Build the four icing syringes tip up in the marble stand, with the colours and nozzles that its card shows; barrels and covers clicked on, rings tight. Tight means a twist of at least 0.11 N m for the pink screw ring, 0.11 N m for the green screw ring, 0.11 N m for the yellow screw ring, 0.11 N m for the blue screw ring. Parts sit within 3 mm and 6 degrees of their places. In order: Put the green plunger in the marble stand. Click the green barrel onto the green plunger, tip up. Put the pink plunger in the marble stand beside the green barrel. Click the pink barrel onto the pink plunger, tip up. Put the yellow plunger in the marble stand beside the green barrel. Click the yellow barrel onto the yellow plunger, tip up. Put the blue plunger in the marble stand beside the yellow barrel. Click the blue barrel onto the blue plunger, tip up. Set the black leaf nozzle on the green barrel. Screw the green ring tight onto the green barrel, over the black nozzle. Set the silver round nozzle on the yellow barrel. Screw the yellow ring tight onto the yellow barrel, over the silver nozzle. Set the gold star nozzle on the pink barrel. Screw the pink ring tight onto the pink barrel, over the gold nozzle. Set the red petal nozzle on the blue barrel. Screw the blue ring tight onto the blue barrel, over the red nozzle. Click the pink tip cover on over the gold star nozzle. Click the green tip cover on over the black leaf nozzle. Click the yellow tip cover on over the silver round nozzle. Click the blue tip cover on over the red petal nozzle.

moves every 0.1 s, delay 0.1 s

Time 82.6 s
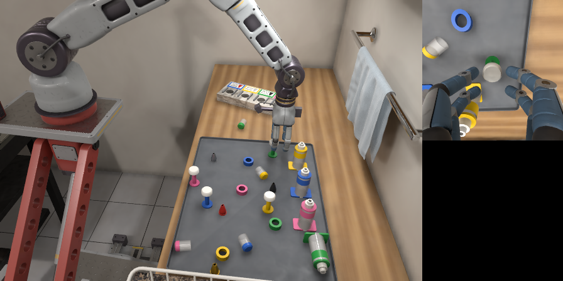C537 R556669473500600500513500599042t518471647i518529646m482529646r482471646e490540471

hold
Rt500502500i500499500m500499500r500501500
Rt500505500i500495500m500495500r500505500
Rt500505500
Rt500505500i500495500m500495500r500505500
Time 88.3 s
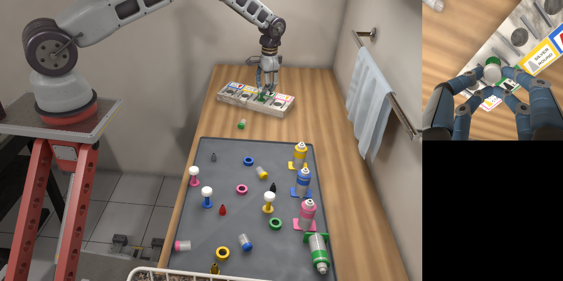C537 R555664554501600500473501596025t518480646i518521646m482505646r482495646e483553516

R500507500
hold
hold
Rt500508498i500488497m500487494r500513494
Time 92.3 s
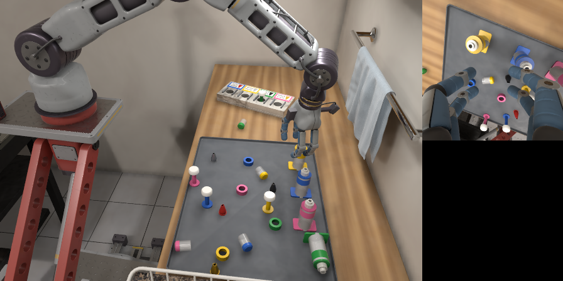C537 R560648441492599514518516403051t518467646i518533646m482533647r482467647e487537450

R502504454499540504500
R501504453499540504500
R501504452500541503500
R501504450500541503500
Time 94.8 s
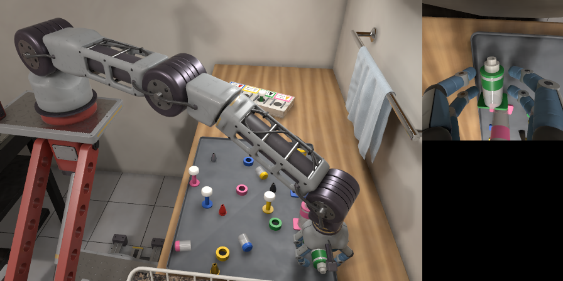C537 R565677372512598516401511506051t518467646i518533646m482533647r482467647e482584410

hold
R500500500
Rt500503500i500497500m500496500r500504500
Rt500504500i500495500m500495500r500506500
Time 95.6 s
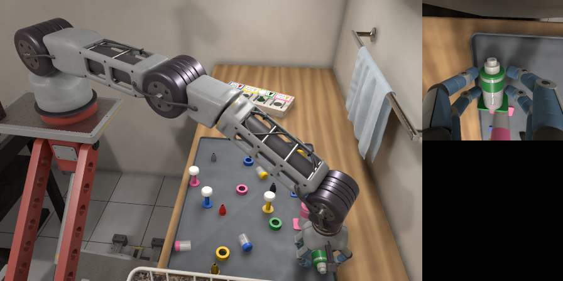C537 R565678372512598516401512506041t518472646i518529646m482528647r482473647e482585410

Rt500504500i500495500m500498499r500501499
Rt500501500i500499500m500497499r500503499
Rt500513496i500481494m500479493r500521492
Rt500525490i500465484m500463483r500538482
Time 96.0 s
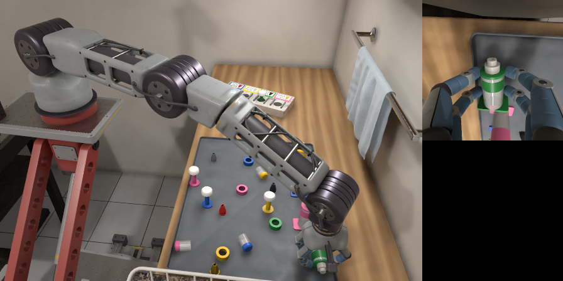C537 R565678372512598516401512506035t518475647i518525647m482526647r482475647e482584410

Rt500533484i500455474m500453473r500547472
R500497500r500546473
R500491500
R501478500t500530485
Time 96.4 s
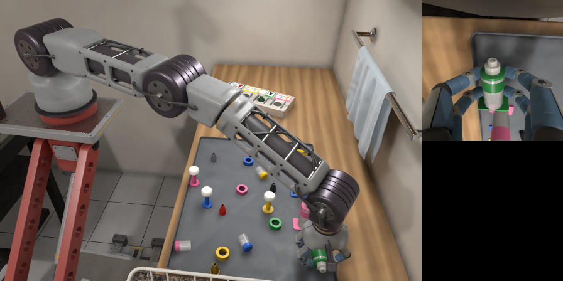C537 R565677372512598516401511506030t519478646i518524646m482524646r482478646e482584410

R500462500499500499500
R500449503
R499442509499499498500
R499447521500497497500
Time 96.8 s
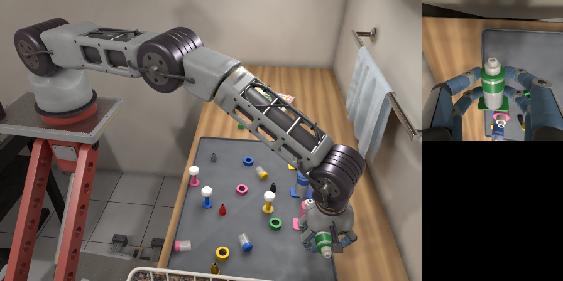C537 R565660373514598515401513506030t519478645i518524646m482524646r482478646e482570411

R497455536500495495500
R496470549500494494500
R495483556500493494500
R495496560499493494500
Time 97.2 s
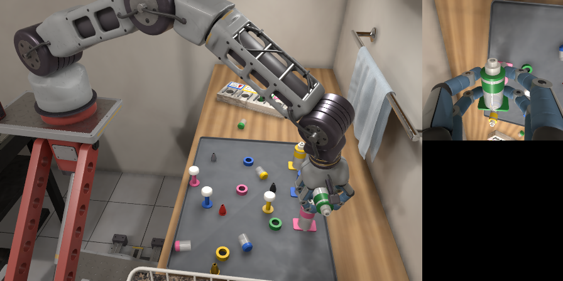C537 R564644389520597516402521499030t519478645i518524646m482524646r482478646e478544419

R494501562498493493500
R494502562496493491500
R494503562494493491500
R494503563492492491500
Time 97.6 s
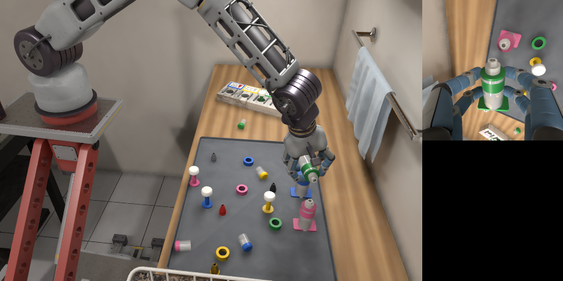C537 R561644415530594514406532487030t519478645i518524646m482524646r482478646e475528432

R494503563491492491500
R494502562489491491500
R494503562487491491500
R494503563485490491500
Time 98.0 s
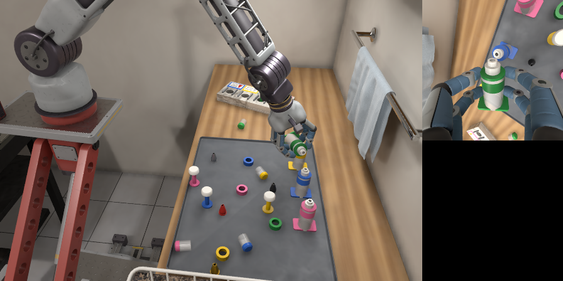C537 R559645441541591505413541471030t519478645i518524646m482524646r482478646e474518448

R494503564483489491500
R494503563481489491500
R494503563480489491500
R494503563479489491500
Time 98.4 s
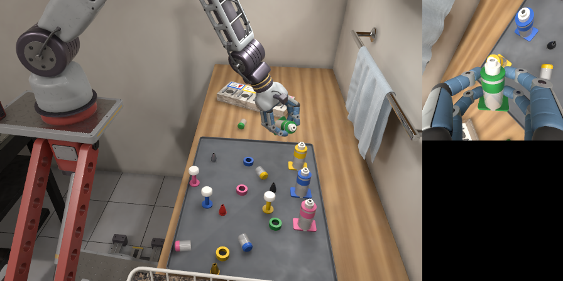C537 R557646467553584490425541448030t519478645i518524646m482524646r482478646e473514468

R495503563478488490500
R494504563477488490500
R494505563477489490500
R494504563478490490500i500456474r500544474
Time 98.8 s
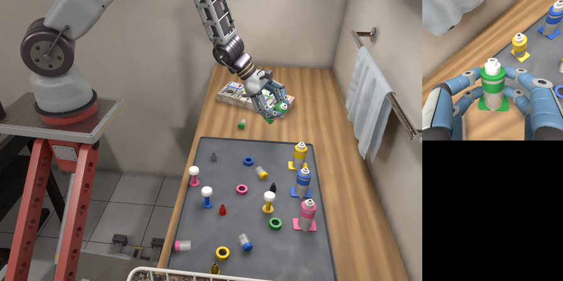C537 R554647492567570476442530425030t519478645i518524646m482524646r482478646e473518491

R494504562478491490500
R494504562479492489500
R494505562480494488500
R494504562482495487500
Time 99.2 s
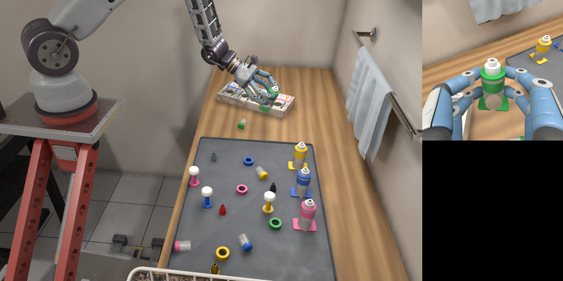C537 R552648518580549466455512411030t519478645i518524646m482524646r482478646e471530516

R495505563485496487500
R495504559488497488500
R495504553490498488500
R496503542494499490500
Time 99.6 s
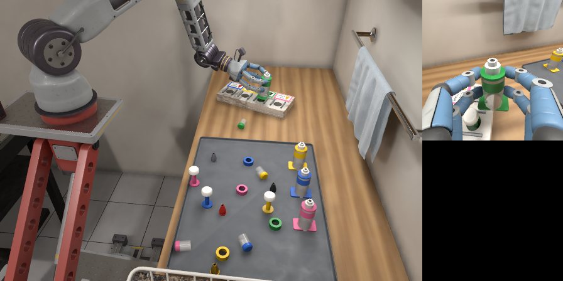C537 R550649543589526462461501408030t519478645i518524646m482524646r482478646e466546536

R498503528497500494500
R499500514499500497500
hold
R500500501
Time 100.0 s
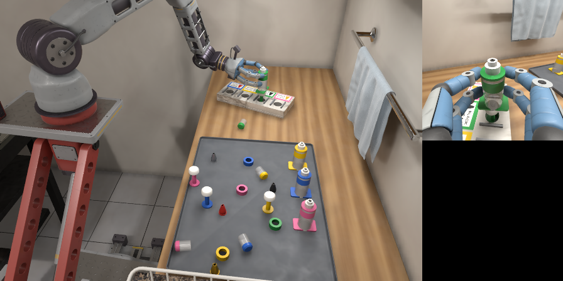C537 R549650554590517461461500408030t519478645i518524646m482524646r482478646e463556544

hold
hold
R501505501500501501500
R503510502500502501500
R502515502500502501500
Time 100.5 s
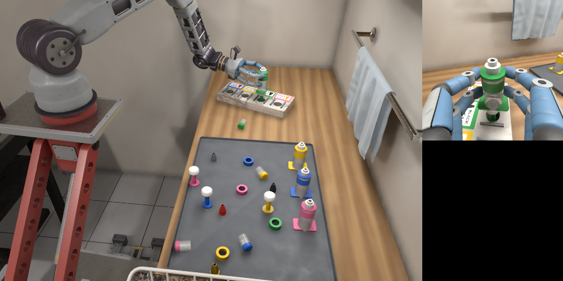C537 R550651554590518461460500408030t519478645i518524646m482524646r482478646e463557544

R501516500
R500516500
R500514500
R500508500
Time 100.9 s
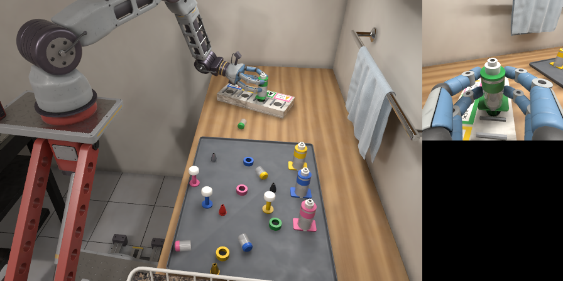C537 R550657554589519459459500409030t519478645i518524646m482524646r482478646e464563546

R500503500
hold
hold
R500501500
R501504501
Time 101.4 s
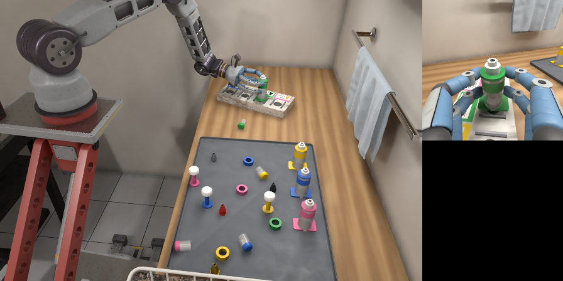C537 R550659554589519459459500409030t519478645i518524646m482524646r482478646e464565546

R501508501
R500511500
R499513499
R500515499
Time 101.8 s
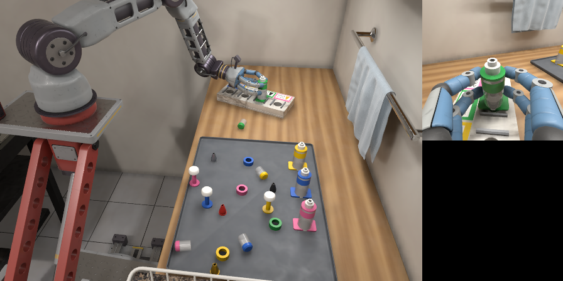C537 R550661555590518459459500409029t519478645i518523645m482524646r482478646e464567546

R501514498i500457476m500455474
hold
R503509497
R503505497
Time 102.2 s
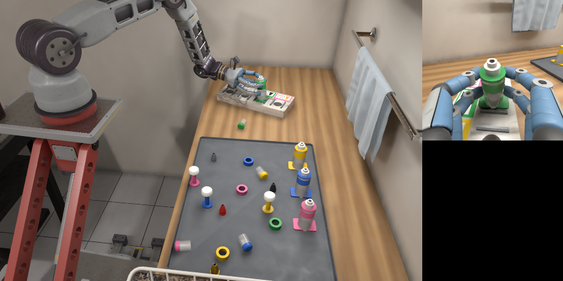C537 R549661555590516459458500409029t519478645i518523645m482524646r482478646e464569547

R503502497
R503501497
R502501498
hold
